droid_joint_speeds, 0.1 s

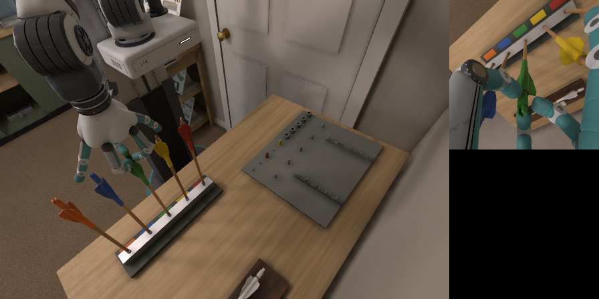R joints 35 24 102 -2 54 -33, 493 -305 345, -1 -2 -100, 100 -2 -1, 19, tips 0 -18 132, 95 -31 142, 10 14 132, -11 14 132, -101 -33 139. Torso joints 829. Base. Camera 889 -357 718, -50 41 -76, 72 68 -11

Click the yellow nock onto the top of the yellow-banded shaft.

[0.00, 0.00, 0.00, 0.00, 0.00, 0.00, 0.87, 0.000, 0.000, 0.000, 0.047, -0.016, -0.034, 0.000, 0.000, 0.000, 0.000, 0.000, 0.000, 0.014, 0.001, 0.008, 0.000, 0.000, 0.000, 0.00]
